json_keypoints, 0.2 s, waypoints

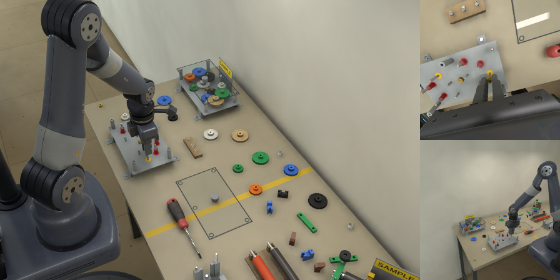R 337 184 902, 0 -1 -100, 1 -100 1, 12. Base. Camera 78 -800 1907, 31 65 -70, 90 -43 -1
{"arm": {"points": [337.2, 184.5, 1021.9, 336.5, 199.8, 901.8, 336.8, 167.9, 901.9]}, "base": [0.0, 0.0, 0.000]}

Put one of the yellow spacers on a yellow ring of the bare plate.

{"arm": {"points": [337.2, 184.4, 1016.4, 336.5, 193.8, 896.3, 336.7, 173.8, 896.4]}, "base": [0.0, 0.2, 0.000]}
